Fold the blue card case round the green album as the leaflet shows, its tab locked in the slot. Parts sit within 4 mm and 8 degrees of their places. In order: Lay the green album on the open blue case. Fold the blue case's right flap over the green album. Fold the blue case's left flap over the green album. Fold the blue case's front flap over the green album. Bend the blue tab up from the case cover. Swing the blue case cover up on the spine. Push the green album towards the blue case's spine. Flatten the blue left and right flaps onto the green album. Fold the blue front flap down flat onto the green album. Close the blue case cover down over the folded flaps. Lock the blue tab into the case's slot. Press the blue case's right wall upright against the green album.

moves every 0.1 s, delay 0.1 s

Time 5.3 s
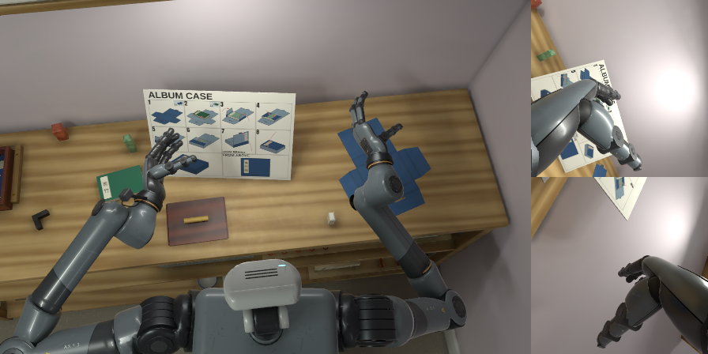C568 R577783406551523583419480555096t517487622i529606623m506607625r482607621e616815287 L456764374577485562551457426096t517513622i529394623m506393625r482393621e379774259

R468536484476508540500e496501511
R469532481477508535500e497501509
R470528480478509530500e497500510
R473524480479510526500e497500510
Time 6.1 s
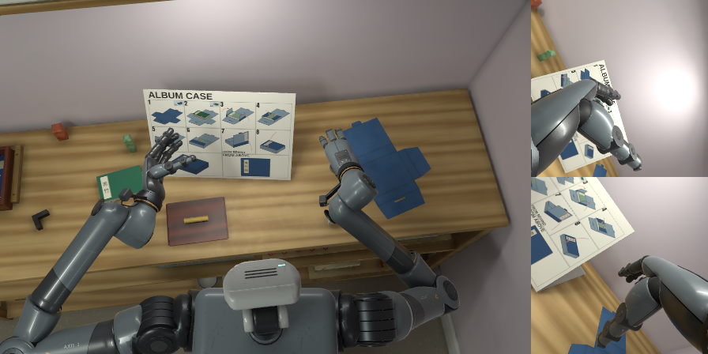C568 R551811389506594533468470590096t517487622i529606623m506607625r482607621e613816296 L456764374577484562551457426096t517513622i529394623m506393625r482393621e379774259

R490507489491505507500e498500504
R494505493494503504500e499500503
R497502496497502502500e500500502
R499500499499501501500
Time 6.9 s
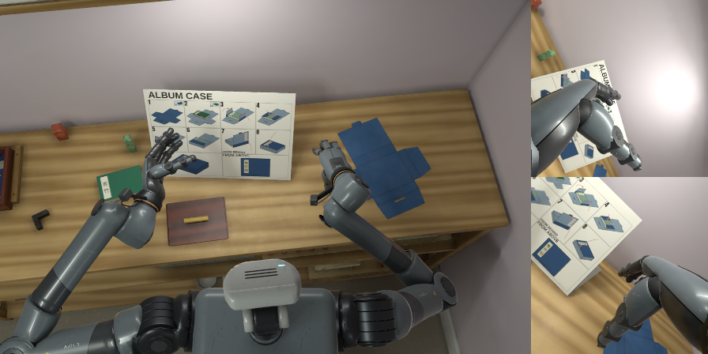C568 R546815383496598519480481596096t517487622i529606623m506607625r482607621e612816297 L456764374577484562551457426096t517513622i529394623m506393625r482393621e379774259

L501499500500500499500
L502499499499501496500
L504498498497502492500
L505496498496503488500
L506494497495505485500
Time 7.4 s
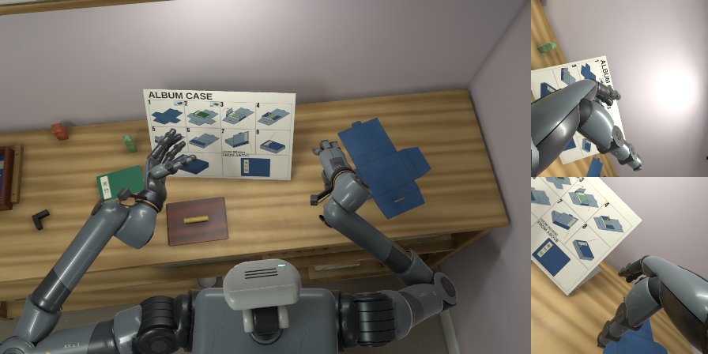C568 R546815383496598519480481596096t517487622i529606623m506607625r482607621e612816297 L457763373577480561545450426096t517513622i529394623m506393625r482393621e379775259

L507492497494505481500
L507490497493505477500
L506487497492506474500e500500502
L503483498491506471500e499498500
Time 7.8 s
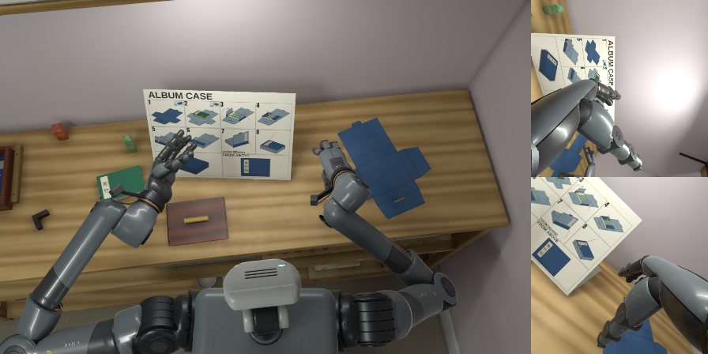C568 R546815383496598519480481596096t517487622i529606623m506607625r482607621e612816297 L460758372572462558521432429096t517513622i529394623m506393625r482393621e379776260

L499480500490506467500e500500502
L495478502489505463500e500502503
L490477505488505461500e499503502
L484476508487504458500
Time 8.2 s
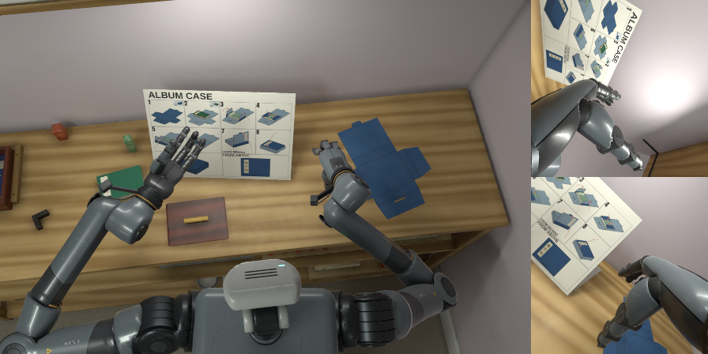C568 R546815383496598519480481596096t517487622i529606623m506607625r482607621e612816297 L459749372551440561477422442096t517513622i529394623m506393625r482393621e379776260

L476477512487502456500
L469480515487501455500
L463485518486500453500
L456491521485498451500e500503503
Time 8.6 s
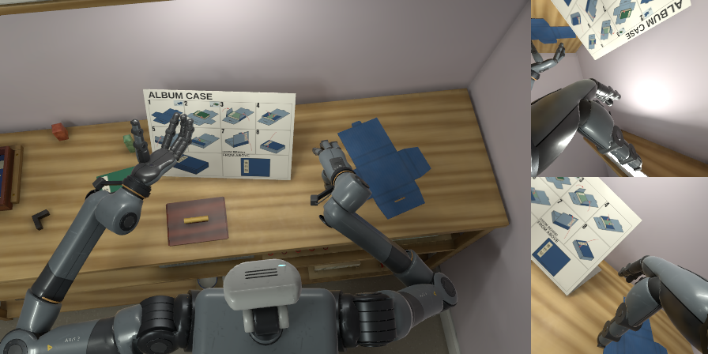C568 R546815383496598519480481596096t517487622i529606623m506607625r482607621e612816297 L446739379508434574428445459096t517513622i529394623m506393625r482393621e379778262

L451500523484496450500e500504503
L447510525484494450500e500505504
L446520525483493451500e500505503
L447530523483492452500e501504505
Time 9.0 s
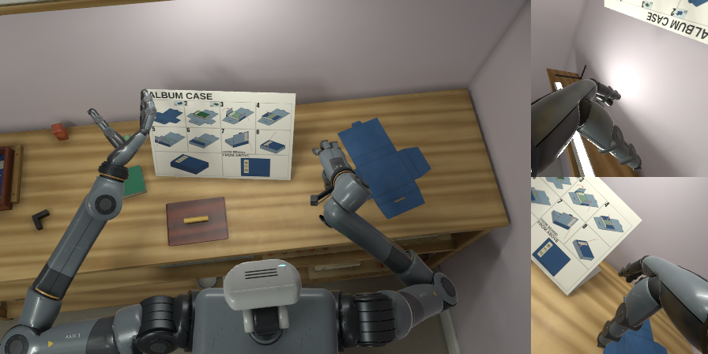C568 R546815383496598519480481596096t517487622i529606623m506607625r482607621e612816297 L423741390463466587408500461096t517513622i529394623m506393625r482393621e379779264

L450540521482490452500e500503504
L454547517482488453500e500502505
L460554513481487456500e500503504
L466558508481487458500e500502503
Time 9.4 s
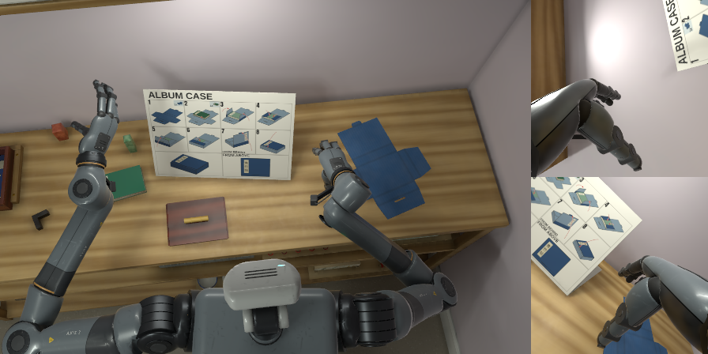C568 R546815383496598519480481596096t517487622i529606623m506607625r482607621e612816297 L401761399446525580434546441096t517513622i529394623m506393625r482393621e379781265

L473561503481487460500e500502503
L480562499480486462500e500503505
L487559495480487466500
L493556491481487469500
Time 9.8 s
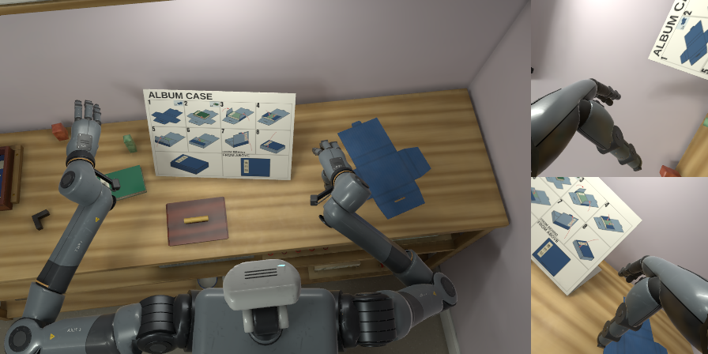C568 R546815383496598519480481596096t517487622i529606623m506607625r482607621e612816297 L390789399463574556479551417096t517513622i529394623m506393625r482393621e379783267

L498552488482488471500
L502545487483489474500
L505540486484490478500
L507534486486491481500
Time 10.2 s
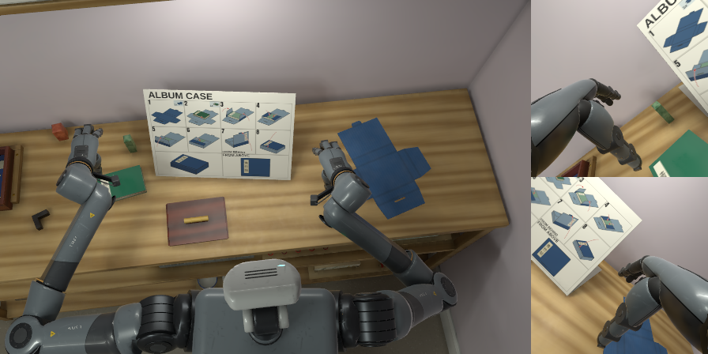C568 R546815383496598519480481596096t517487622i529606623m506607625r482607621e612816297 L391811393492596528512529405096t517513622i529394623m506393625r482393621e379783268

L508529487487492484500
L507523489489494487500
L506517491491495490500
L505512493494496493500
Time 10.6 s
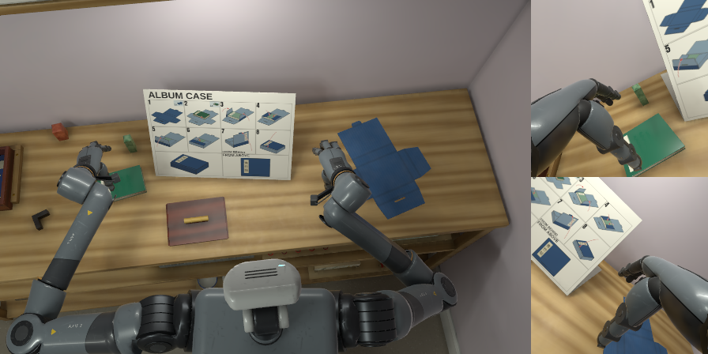C568 R546815383496598519480481596096t517487622i529606623m506607625r482607621e612816297 L394824387513599510527507404096t517513622i529394623m506393625r482393621e379784269

L504507495496498496500
hold
L500500499499500499500
hold
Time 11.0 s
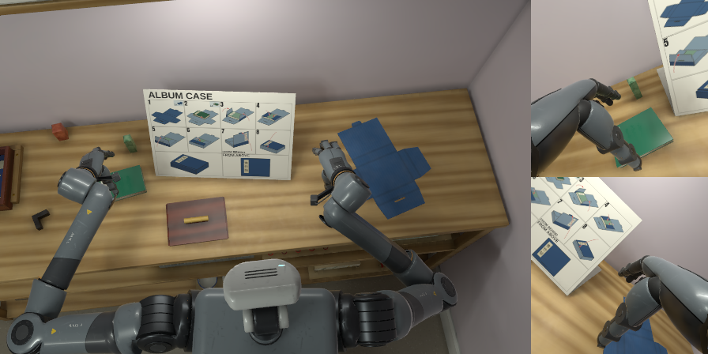C568 R546815383496598519480481596096t517487622i529606623m506607625r482607621e612816297 L396826385518598505530500404096t517513622i529394623m506393625r482393621e379784270

hold
L500503501
L500518504501500501500
L500533507
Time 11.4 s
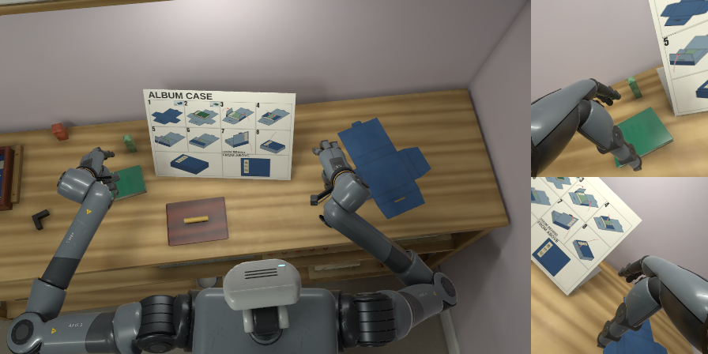C568 R546815383496598519480481596096t517487622i529606623m506607625r482607621e612816297 L396828386518598505529500404096t517513622i529394623m506393625r482393621e379784270

L500537507
L500532504
L501518501
L501505500
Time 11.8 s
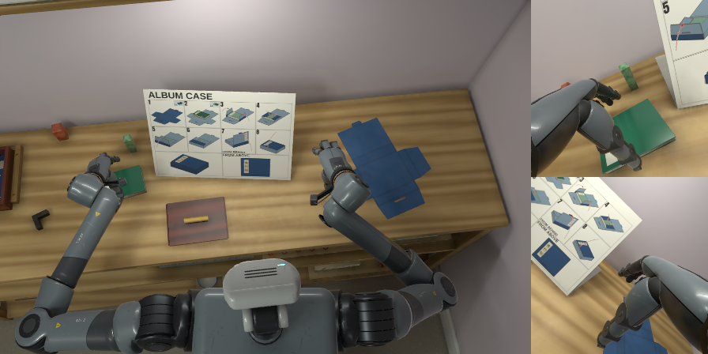C568 R546815383496598519480481596096t517487622i529606623m506607625r482607621e612816297 L396842388518598506529500404096t517513622i529394623m506393625r482393621e380790272

hold
hold
L500508499
L500515499
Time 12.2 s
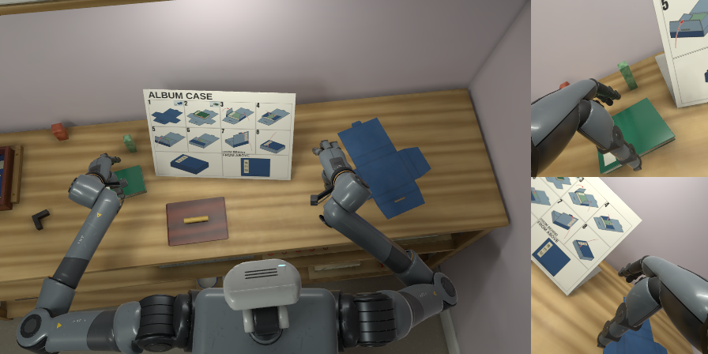C568 R546815383496598519480481596096t517487622i529606623m506607625r482607621e612816297 L396843388518598506529501404096t517513622i529394623m506393625r482393621e381791272

L500516500
L500513500
L501511500
L501508500
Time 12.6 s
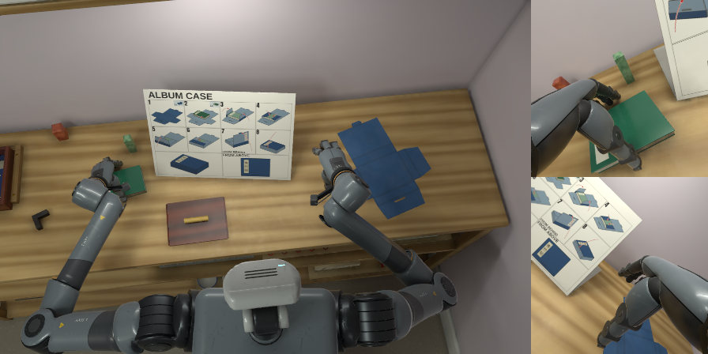C568 R546815383496598519480481596096t517487622i529606623m506607625r482607621e612816297 L396849388518598506529500404096t517513622i529394623m506393625r482393621e382794272

L500504500
hold
hold
L499499500t500495501i499505501m500506500r501506500
L499497500t500489502i499511501m500511500r501511500
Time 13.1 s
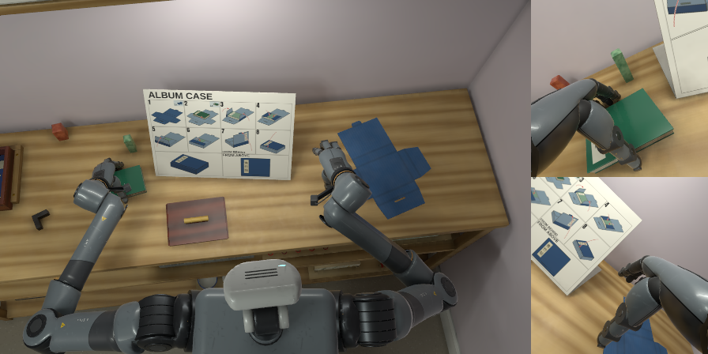C568 R546815383496598519480481596096t517487622i529606623m506607625r482607621e612816297 L396851388518598506529501404096t517513622i529394624m506393625r482393621e382795272

L500497500t500492502i499508501m500512500r501512500
Lt500504499i500505500m500505500r500505500
Lt500504499i500501500r500501500
L500499500t500486502i500506501m500501500r500501500
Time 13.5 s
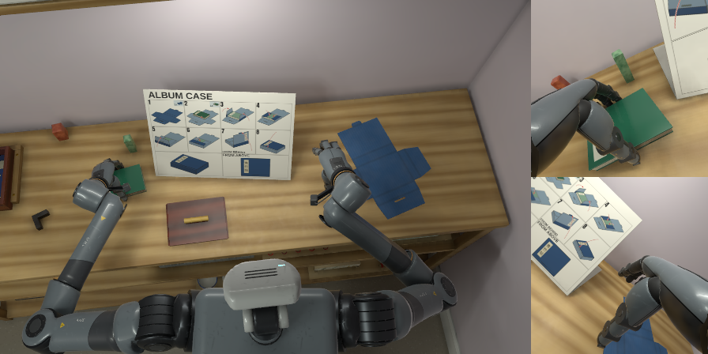C568 R546815383496598519480481596096t517487622i529606623m506607625r482607621e612816297 L396850388518598506529501404089t517509623i528404625m506403624r483404621e382795272

Lt500474503i499511501m500505500r500503500
Lt501468502i499515501m500508500r500504500
Li499516501r500505501
Li499517501m500509500r500506501
hold
Lr500505500
L500497499
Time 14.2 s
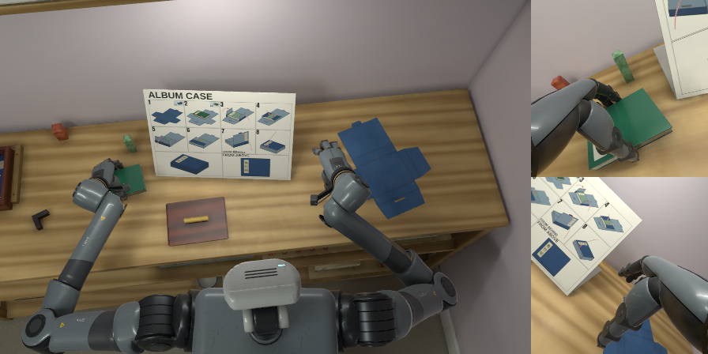C568 R546815383496598519480481596096t517487622i529606623m506607625r482607621e612816297 L396850388518598506529501404083t516504624i528405625m506404625r483404621e382795272

L501486498
L502474496
L508468491e495483492
L514467488e496484490
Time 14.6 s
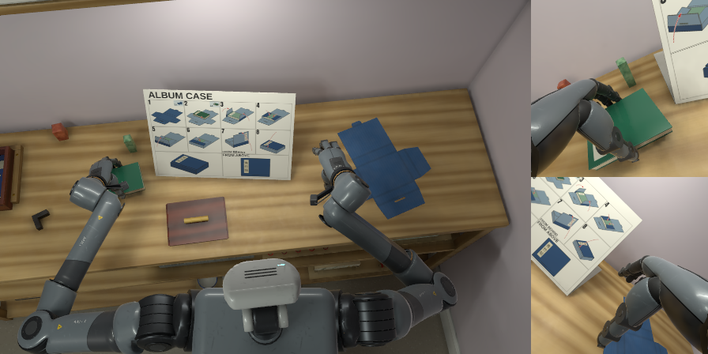C568 R546815383496598519480481596096t517487622i529606623m506607625r482607621e612816297 L397843387518598506530501404083t516504624i528405625m506404625r483404621e381792271

L522469485e498489490
L528471484e499492491
L534477487500498500500e499495497
L538483491500497500500
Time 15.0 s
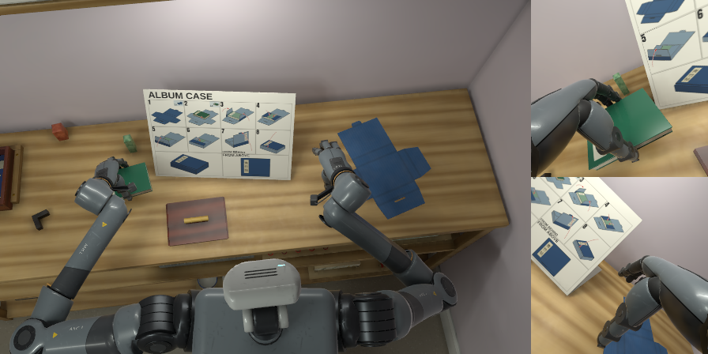C568 R546815383496598519480481596096t517487622i529606623m506607625r482607621e612816297 L407830380518598507530501405083t516504624i528405625m506404625r483404621e380787266

L543489496499496500500
L546492499499495500500
L547494500500495500500
L547495500500495500500
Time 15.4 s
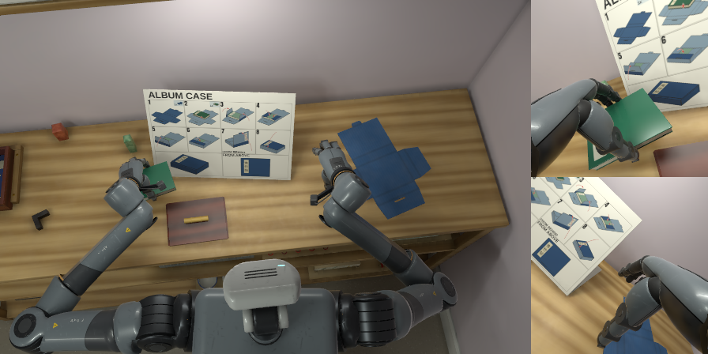C568 R546815383496598519480481596096t517487622i529606623m506607625r482607621e612816297 L426825378517598507537500407083t516504624i528405625m506404625r483404621e379786272

L546495500500495500500
L544496500500495500500t502472501r500506501e511524538
L527497500e512525524
L510498500
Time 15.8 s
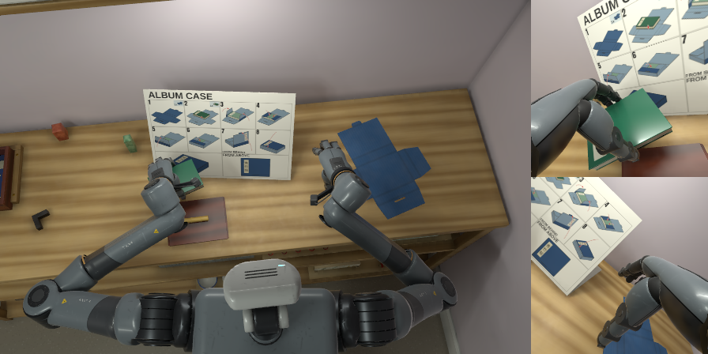C568 R546815383496598519480481596096t517487622i529606623m506607625r482607621e612816297 L445824378517598509544501410083t517504624i528405625m506404625r483404621e381791288

hold
hold
L500500500
hold
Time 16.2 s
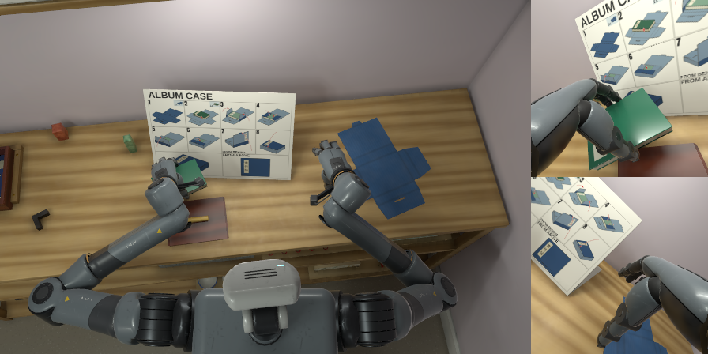C568 R546815383496598519480481596096t517487622i529606623m506607625r482607621e612816297 L445823378517598509544501410083t517504624i528405625m506404625r483404621e383794290

B500500502
B499500507
B498500516
B497500525
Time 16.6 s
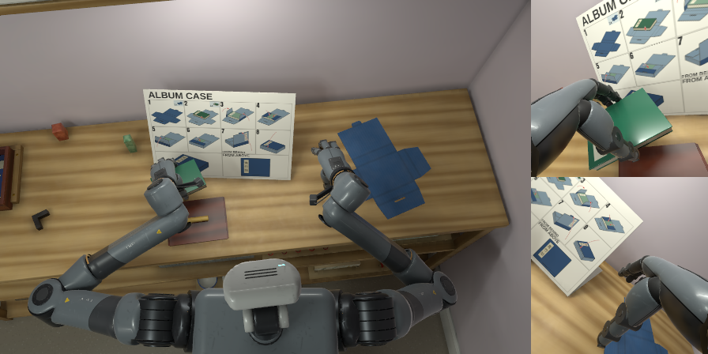C568 R544815383496598519479481596096t517487622i529606623m506607625r482607621e612816298 L444824377517598509545500411083t517504624i528405625m506404625r483404621e383794289

R499499500 L499499499 B496500533
B495500540
L499499499 B494500546
R499500499 B494500552
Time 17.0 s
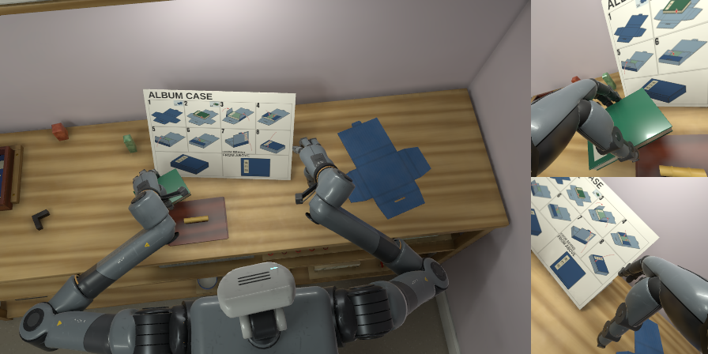C568 R531815385494598518469481593096t517487622i529606623m506607625r482607621e608816306 L432824368516598511554500416083t517504624i528405625m506404625r483404621e380794275

R499500499500499500500 B493500559
B492499565
L499499499500499500500 B491499570
B491499574
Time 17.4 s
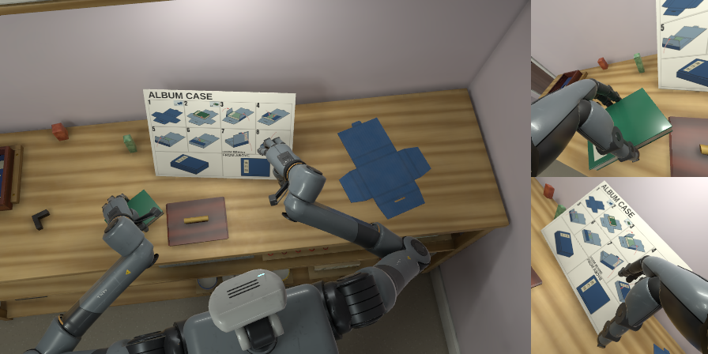C568 R507815384491598516452481585096t517487622i529606623m506607625r482607621e598816320 L413824350514598513568500427083t517504624i528405625m506404625r483404621e379793250

B490499577
B490499580
B490499582
B490499583
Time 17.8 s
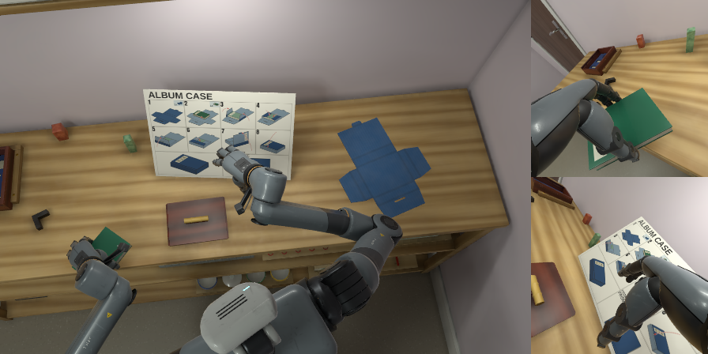C568 R478815377487598514433481572096t517487622i529606623m506607625r482607621e582816336 L395823321510598516584500446083t517504624i528405625m506404625r483404621e385793217

B490499583
R500499500 B490499583
B490499581
B490499579
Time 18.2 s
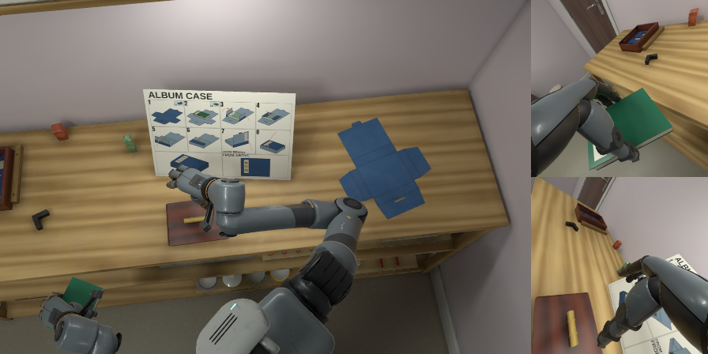C568 R450815362484598510417481553096t517487622i529606623m506607625r482607621e561816348 L383823287506598518595500468083t517504624i528405625m506404625r483404621e400793184

Lt502473501r500505501 B490499576
R501500500 B491499572
B492499567
B492499562
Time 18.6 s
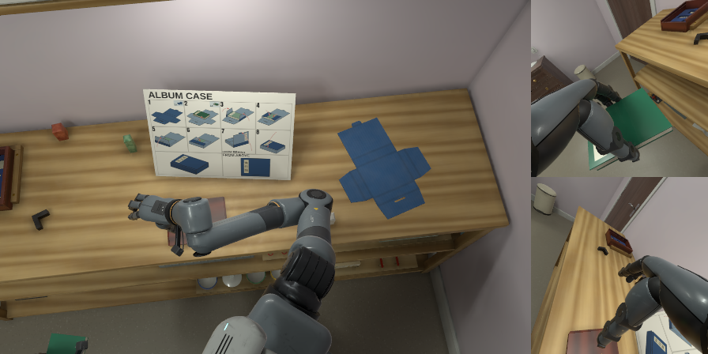C568 R429815342482598506407481532096t517487622i529606623m506607625r482607621e539816354 L380823254501598519600500491083t517504624i528405625m506404625r483404621e421793157

L500500501r500504500 B493499557
B494499551
L500499501 B495499544
B495499537
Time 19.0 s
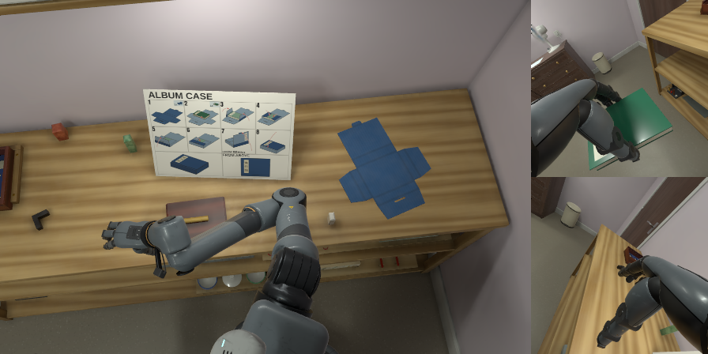C568 R416815325481598503403481516096t517487622i529606623m506607625r482607621e522816355 L383824230498598519600500508083t517504624i528405625m506404625r483404621e440794141

R501500501 B496500529
B498500522
R501500501 L501499501 B499500514
R500500502500501500500 L500500502500501500500
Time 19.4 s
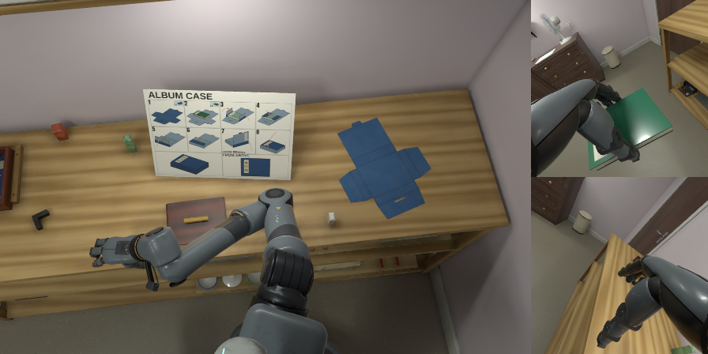C568 R411815316481598502402481508096t517487622i529606623m506607625r482607621e513816355 L386823219497598519599500516083t517504624i528405625m506404625r483404621e452794133

R500500501 B495500495
B487500482
B478500466
R504498501 L503497501t500474501i499517501r500505501 B469501451
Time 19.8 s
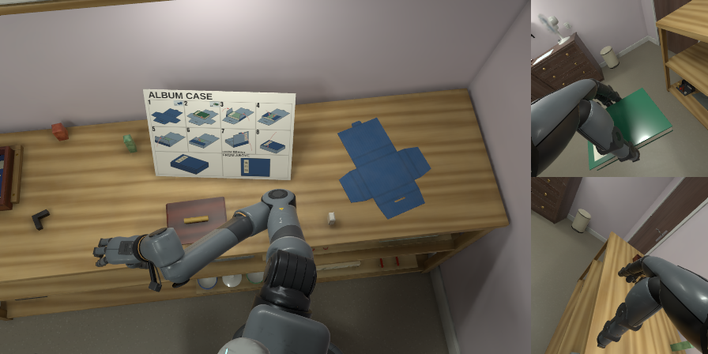C568 R415816318482598502402481511096t517487622i529606623m506607625r482607621e516816354 L388824221498598519599500513083t517504624i528405625m506404625r483404621e454794133

B461502439
B455503431
B452503426
R501499499 Lr500504500 B449504423
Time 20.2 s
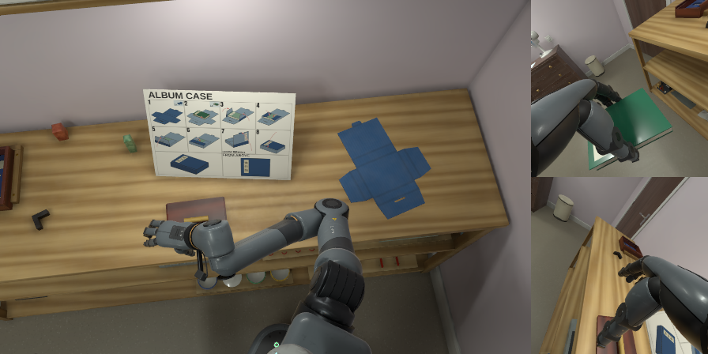C568 R448815329482598505406481528096t517487622i529606623m506607625r482607621e549816347 L404823239501598519600500495083t517504624i528405625m506404625r483404622e452794140

L500500500 B447504422
B449504425
B453504432
B458503440
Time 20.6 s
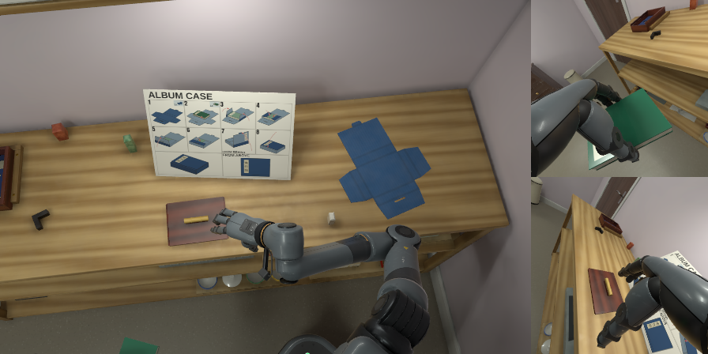C568 R491815334483598510415481549096t517487622i529606623m506607625r482607621e593816328 L427823256505598518596501472083t516504624i528405625m506404625r483404621e451794149

L498500499 B465502452
B472502463
B482501475
R498501500 L499500500 B492501489
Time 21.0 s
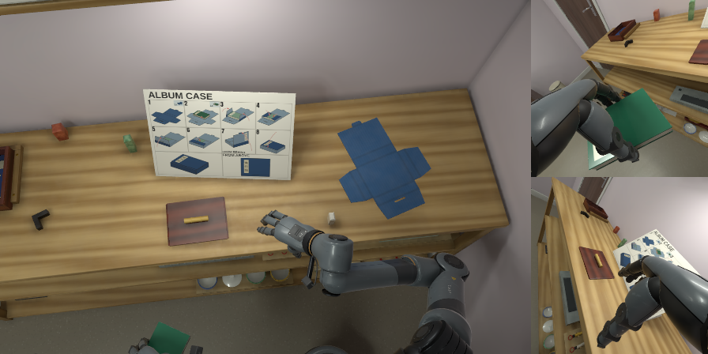C568 R517815331485598512423481561096t517487622i529606623m506607625r482607621e621816310 L444823263507598518591501459083t516504624i528405625m506404625r483404621e452794155

B499501496
R497501501 Lt502474501r500505501 B503501491
L499500500 B506501481
B508501469
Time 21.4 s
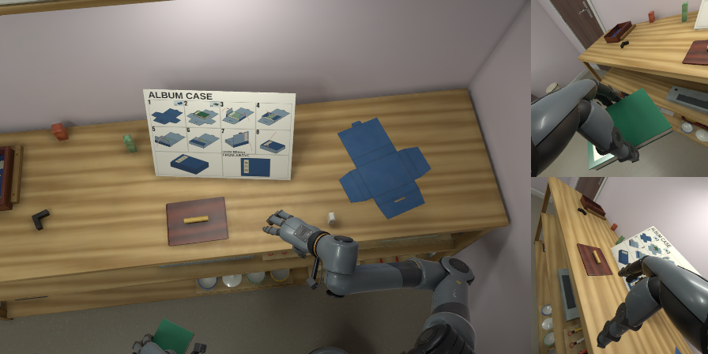C568 R519815332485598512424481562096t517487622i529606623m506607625r482607621e625816307 L444824266508598518590500457083t516504624i528405625m506404625r483404621e451794156

R502500501 L501499501 B510501460
Lt502474501r500504500 B512500453
L500500501 B514500446
B516500439
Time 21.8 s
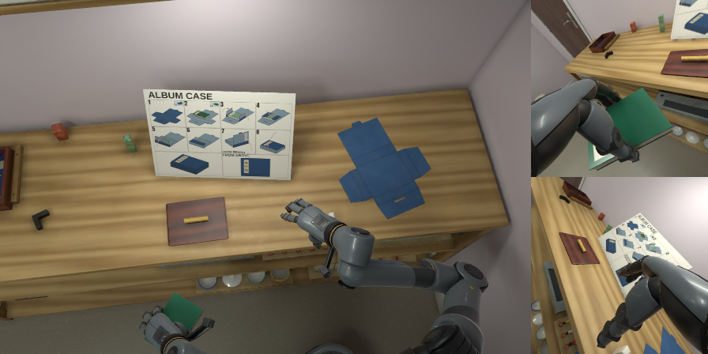C568 R532815341487598514432481571096t517487622i529606623m506607625r482607621e632816304 L449824284510598516585500447083t517504624i528405625m506404625r483404621e444794172

R501500500 L501499501 B518500433
B519499426
R501501501 B520499421
B521499418
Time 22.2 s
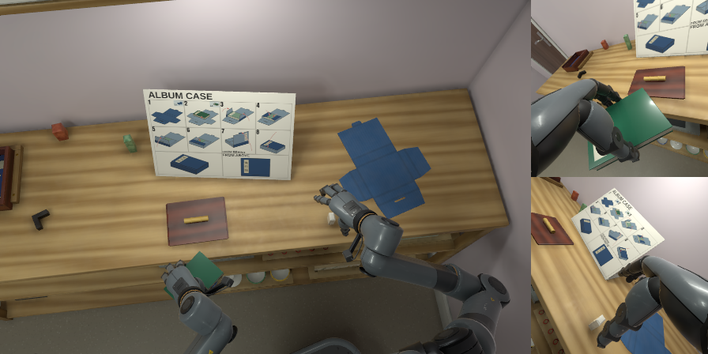C568 R554815351490598516447481583096t517487622i529606623m506607625r482607621e644816296 L462824312513598514572500431083t517504624i528405625m506404625r483404621e435794202

L501499500 B522499416
R501499500 B522499413
B523498411
B523498412
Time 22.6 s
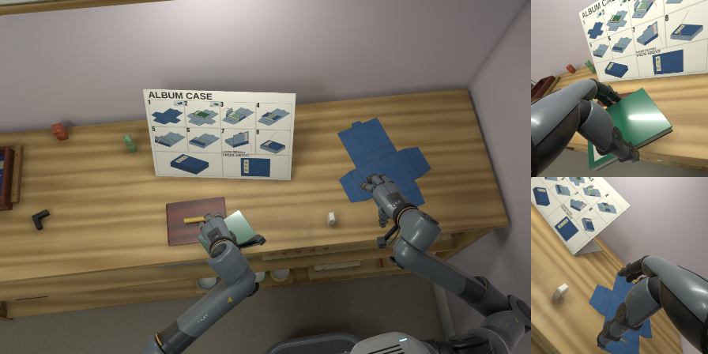C568 R583815358494598518469481593096t517487622i529606623m506607625r482607621e658816283 L484824342516598511554500416083t517504624i528405625m506404625r483404621e432794241

B523498414
R500500499 B522498417
B521498420
B520498425
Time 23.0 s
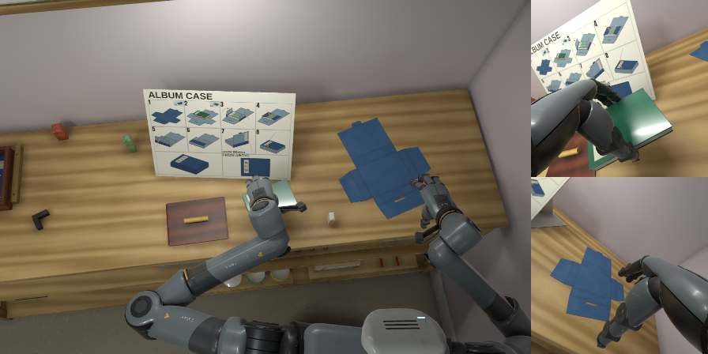C568 R614815357499598519492481598096t517487622i529606623m506607625r482607621e668816266 L514824366518598506532500405083t517504624i528405625m506404625r483404621e439794282

B518499431
B516499438
B515499444
R499499500 L499499499 B513499452
